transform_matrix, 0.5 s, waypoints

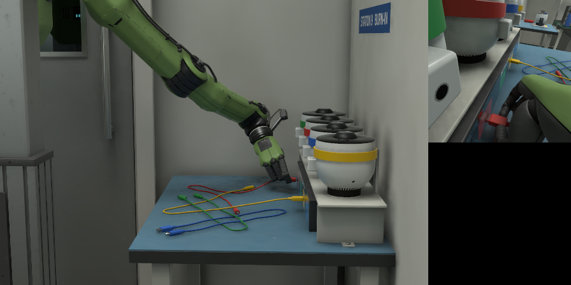R 287 -645 21, 1 -46 -89, -100 -4 1, 3, tips 15 34 106, 18 60 108, 7 45 63, -10 44 56. Base. Camera -1466 -643 406, 98 11 -16, 11 -99 -1
matrix: 0.041 -0.999 0.013 0.287 -0.888 -0.043 -0.459 -0.645 0.459 0.007 -0.888 0.021; gripper: 0.003; thumb: 0.015 0.034 0.106; index: 0.018 0.060 0.108; middle: 0.007 0.045 0.063; ring: -0.010 0.044 0.056
base: 0.000 0.000 0.000

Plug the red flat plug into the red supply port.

matrix: 0.043 -0.999 0.023 0.288 -0.889 -0.048 -0.456 -0.655 0.457 -0.001 -0.890 0.021; gripper: 0.000; thumb: 0.021 0.058 0.090; index: 0.023 0.036 0.091; middle: 0.007 0.044 0.063; ring: -0.010 0.043 0.056
